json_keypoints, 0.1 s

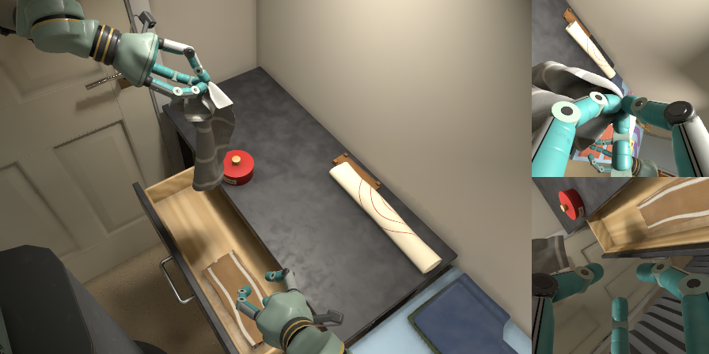R 489 -132 1021, 9 76 -64, -83 -29 -47, 39, tips 0 -28 147, 23 14 147, -24 14 147. L 554 177 1265, 75 -44 -49, 55 1 83, 1, tips 0 10 145, 8 -3 144, -7 -3 144. Base. Camera 336 -356 1732, 34 50 -80, 84 -55 2
{"right": {"points": [478.7, -223.7, 1097.2, 513.8, -123.3, 1034.2, 464.6, -140.7, 1006.8], "thumb": [0.0, -27.8, 146.7], "index": [23.4, 13.6, 146.9], "middle": [-24.0, 13.6, 147.1]}, "left": {"points": [464.0, 229.9, 1324.5, 560.1, 177.4, 1274.2, 548.4, 177.1, 1256.6], "thumb": [0.0, 9.7, 144.6], "index": [7.8, -3.2, 143.9], "middle": [-7.1, -2.8, 143.8]}, "base": [0.0, 0.0, 0.000]}

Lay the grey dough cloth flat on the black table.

{"right": {"points": [483.2, -231.1, 1089.4, 515.2, -127.5, 1030.2, 460.6, -138.6, 1010.7], "thumb": [0.0, -27.4, 146.7], "index": [23.0, 13.2, 146.8], "middle": [-24.1, 13.5, 147.0]}, "left": {"points": [450.1, 205.9, 1323.4, 540.1, 143.7, 1273.1, 528.1, 142.5, 1257.2], "thumb": [0.0, -3.0, 137.5], "index": [-9.0, 4.6, 132.6], "middle": [9.9, 5.8, 132.6]}, "base": [-0.1, 0.0, 0.000]}
